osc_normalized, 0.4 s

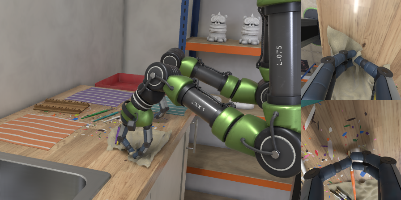R 432 -226 922, -1 1 -100, -98 19 2, 0, tips 0 -7 128, 12 7 131, -12 8 132. L 376 95 925, -2 -8 -100, 100 6 -3, 0, tips 0 14 143, 12 3 144, -12 4 144. Base. Camera 86 950 1330, 28 -92 -27, -95 -30 5

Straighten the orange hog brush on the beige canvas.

[-0.039, -0.077, 0.004, -0.007, -0.002, -0.062, 1.00, 0.000, 0.000, 0.000, 0.000, 0.000, 0.000, 0.000, 0.000, 0.000, 0.000, 0.000, 0.000, 0.000, 0.000, 0.000, 0.99, 0.000, 0.000, 0.000, 0.000, 0.000, 0.000, 0.000, 0.000, 0.000, 0.000, 0.000, 0.000]
